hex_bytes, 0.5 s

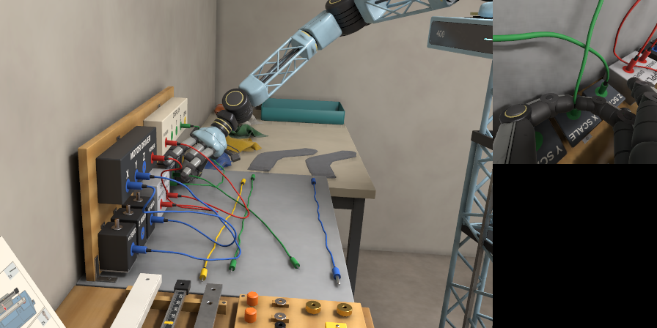R -164 488 1392, -54 68 -50, -7 -62 -78, 0, tips 0 -13 156, 30 95 176, 0 9 158, -30 95 176. Base. Camera 529, 1 30 95, 100 -4 0

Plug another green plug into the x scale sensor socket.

88D8007BE800800800D9B80064D8DD800966723800A6A96980096A71D806800800
